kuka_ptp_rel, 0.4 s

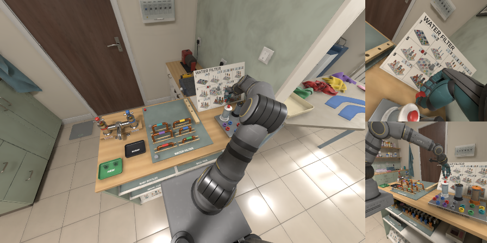R joints 60 32 22 84 11 33 -37, 496 -331 1023, 1 0 -100, 97 -26 0, 12, tips 13 24 105, 17 49 105, 4 49 105. Torso joints 579. Base. Head -19 51. Camera 11 133 1546, 60 -20 -78, -32 -95 0

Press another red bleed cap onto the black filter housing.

PTP_REL {A1 3.91, A2 11.53, A3 -1.20, A4 -19.07, A5 -0.33, A6 10.05, A7 -6.37}
GRIP(0.0)
SET_thumb({thumb_x -0.6, thumb_y 2.6, thumb_z -0.7})
SET_index({index_x 0.4, index_y -2.6, index_z -0.3})
